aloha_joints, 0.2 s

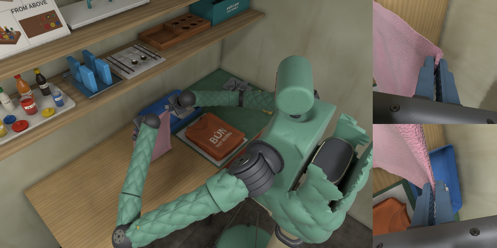R joints 52 25 -58 124 21 -109 -22, 721 -13 392, 66 -5 -74, 74 -6 67, 4. L joints 44 49 -44 128 37 -88 -38, 741 224 390, 66 -6 -75, 75 -6 66, 5. Torso joints 872. Base. Camera -99 831 1440, 45 -55 -71, -77 -64 0
[0.770, 0.854, -0.771, 2.230, 0.637, -1.530, -0.663, 0.05, 0.907, 0.434, -1.005, 2.156, 0.365, -1.900, -0.379, 0.04, 0.872, 0.000, 0.000, 0.000]

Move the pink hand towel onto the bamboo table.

[0.734, 0.863, -0.785, 2.224, 0.671, -1.537, -0.657, 0.04, 0.859, 0.432, -1.005, 2.148, 0.403, -1.906, -0.367, 0.01, 0.872, 0.000, 0.000, 0.000]
